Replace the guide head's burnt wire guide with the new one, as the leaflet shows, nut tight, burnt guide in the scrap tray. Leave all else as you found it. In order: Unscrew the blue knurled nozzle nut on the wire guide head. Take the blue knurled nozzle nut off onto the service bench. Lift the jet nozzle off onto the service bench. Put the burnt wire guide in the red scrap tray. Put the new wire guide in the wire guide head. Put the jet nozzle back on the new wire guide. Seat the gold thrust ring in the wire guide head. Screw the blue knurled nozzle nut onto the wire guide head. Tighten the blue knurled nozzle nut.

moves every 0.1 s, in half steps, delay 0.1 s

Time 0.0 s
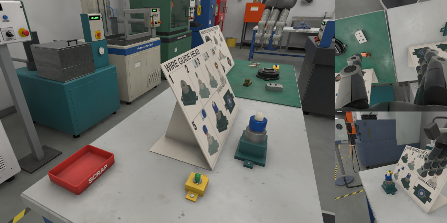C527 R604527465500600500438500421152t500408676i530590678m500590678r470590678e653405397

hold
B500500503
B500500512
B500500524
B500500535
B500500545
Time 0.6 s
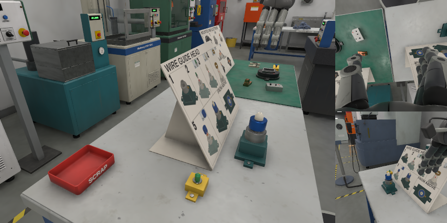C527 R599527461500600500442500418152t500408676i530590678m500590678r470590678e652405396

R498500499 B500500554
B500500562
R499500497 B500500568
B500500574
B500500577
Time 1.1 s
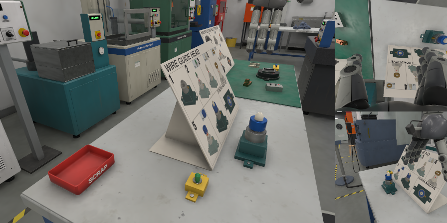C527 R580527436500600500462500407152t500408676i530590678m500590678r470590678e647405386

B500500577
B500500576
B500500573
B500500569
B500500563
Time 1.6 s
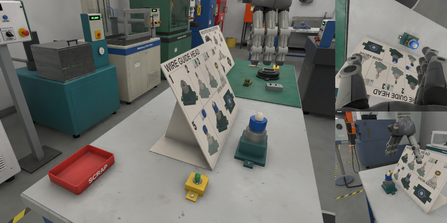C527 R565527401500600500491500400152t500408676i530590678m500590678r470590678e643405372

B500500556
B500500547
B500500536
B500500525
B500500514
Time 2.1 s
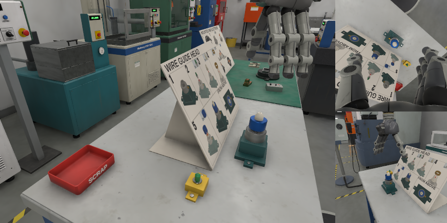C527 R561527377500600500509500400152t500408676i530590678m500590678r470590678e643405362

R500500504
hold
hold
hold
hold
hold
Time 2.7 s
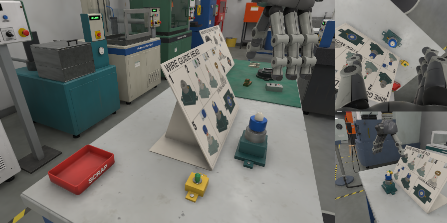C527 R561527375500600500510500401152t500408676i530590678m500590678r470590678e644405361

R501500503 B500500501
hold
R501500503 B500500503
B500500504
R500500504500502500500 B500500504
R501500505 B500500504
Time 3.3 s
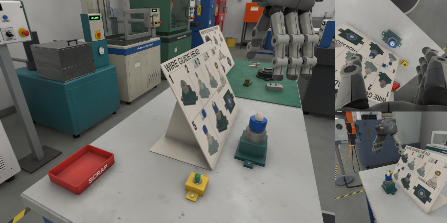C527 R561527375500600500511500401152t500408676i530590678m500590678r470590678e644405361

R500500507500502500500 B500500506
R499500509 B500500507
R499500509500502500500 B500500507
R500500512 B500500507
R502498513500502500500 B500500508
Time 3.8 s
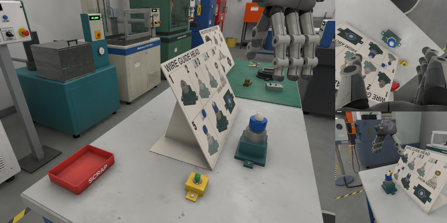C527 R561527374500600500511500401152t500408676i530590678m500590678r470590678e643405360

R502498513500504500500 B500500509
R501500514500504500500 B500500510
R501500517500504500500 B500500511
R500500519 B500500511
R502500520500504500500 B500500512
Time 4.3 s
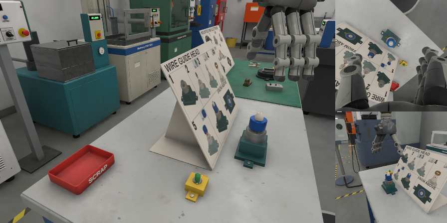C527 R561527373500600500512500401152t500408676i530590678m500590678r470590678e643405359

R502500520500506500500 B500500512
R501500522 B500500513
R501500522500504500500 B500500514
R502500524500506500500 B500500515
R501500526502506501500 B500500515
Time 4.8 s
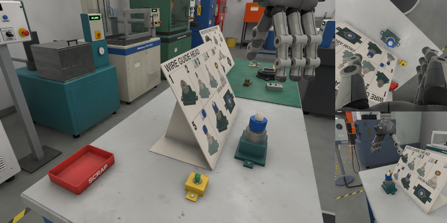C527 R561527372500600499513499401152t500408676i530590678m500590678r470590678e643406358

R501500526502506501500 B500500515
R502500527500506500500 B500500516
R503500530500506500500 B500500517
R501500529500506500500 B500500518
R501500529500506500500 B500500518
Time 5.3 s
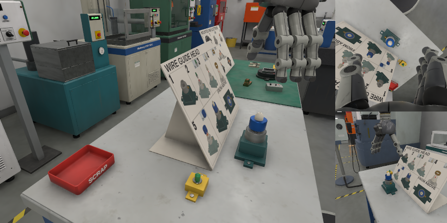C527 R561527372500600500513500401152t500408676i530590678m500590678r470590678e644406357

R502500532500508500500 B500500518
R502500536500508500500 B500500519
R502498536500506500500 B500500520
R501500533501508498500 B500500520
R503500534501508498500 B500500520
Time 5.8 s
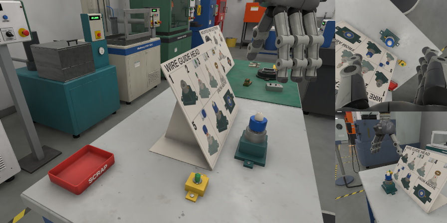C527 R561527371500600500514500401152t500408676i530590678m500590678r470590678e644406355

R502500536500508500500 B500500521
R502500539500508500500 B500500522
R502500539500508500500 B500500522
R502500539500508500500 B500500522
R501500540502508501500 B500500522
